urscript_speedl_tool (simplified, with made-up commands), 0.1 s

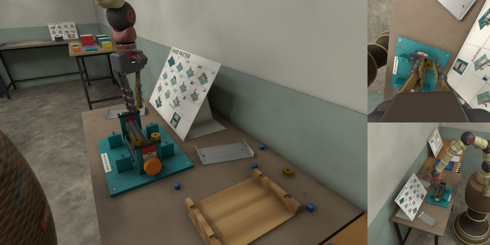R -181 294 670, 0 100 0, 68 0 73, 23. Base. Camera 433, -2 49 87, 100 3 0

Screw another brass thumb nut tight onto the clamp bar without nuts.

speedl(in_tool([-0.004, 0.002, 0.001, -0.03, -0.05, 2.05]), a=5)
rq_move(230)
set_base([0.000, 0.000, 0.00])
